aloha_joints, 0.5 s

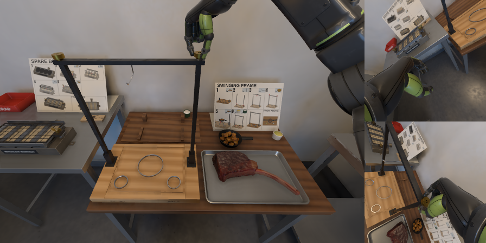R joints 109 18 -65 67 87 -89 12, 554 -40 1303, 1 -1 -100, 77 64 0, 16, tips 16 25 124, 15 67 125, 7 44 70, -10 42 61, -21 41 56. L joints 90 138 -89 114 104 -57 -23, 180 580 1024, -2 -1 -100, -100 -9 2, 42, tips 15 -18 124, 24 -75 125, 7 -76 125, -10 -40 66, -22 -39 60. Torso joints 458. Base. Head 0 41. Camera 106 3 1436, 76 0 -65, 0 -100 0
[1.569, 2.407, -1.550, 1.983, 1.821, -1.000, -0.398, 0.44, 0.015, -0.018, 0.124, 0.024, -0.075, 0.125, 0.007, -0.076, 0.125, -0.010, -0.040, 0.066, -0.022, -0.039, 0.060, 1.908, 0.320, -1.128, 1.167, 1.515, -1.559, 0.206, 0.16, 0.016, 0.025, 0.124, 0.015, 0.067, 0.125, 0.007, 0.044, 0.070, -0.010, 0.042, 0.061, -0.021, 0.041, 0.056, 0.458, 0.000, 0.000, 0.000, -0.001, 0.708]

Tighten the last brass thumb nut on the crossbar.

[1.570, 2.406, -1.551, 1.981, 1.821, -1.001, -0.399, 0.44, 0.015, -0.018, 0.124, 0.024, -0.075, 0.125, 0.006, -0.076, 0.125, -0.010, -0.040, 0.066, -0.021, -0.039, 0.059, 1.909, 0.319, -1.129, 1.166, 1.514, -1.560, 0.207, 0.08, -0.004, 0.031, 0.124, 0.033, 0.061, 0.125, 0.006, 0.044, 0.069, -0.010, 0.042, 0.061, -0.022, 0.041, 0.056, 0.458, 0.000, 0.000, 0.000, -0.002, 0.708]
